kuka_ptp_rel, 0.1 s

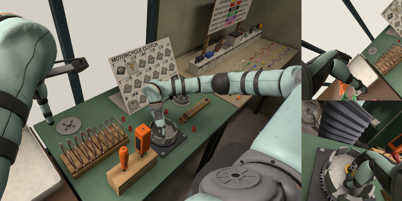R joints 61 18 -61 54 -121 113 47, 422 -55 29, -13 -14 -98, -76 65 1, 16, tips 13 19 90, 14 58 92, 5 38 54. L joints 59 98 -27 115 117 -94 67, 445 359 418, 0 0 -100, -100 0 0, 81, tips 13 10 103, 18 -89 104, 3 -89 105. Torso joints 301. Base. Camera 77 412 709, 52 -56 -65, -70 -72 6

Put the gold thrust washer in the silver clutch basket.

R: GRIP(13.2)
R: SET_index({index_x 0.4, index_y 1.3, index_z 0.5})
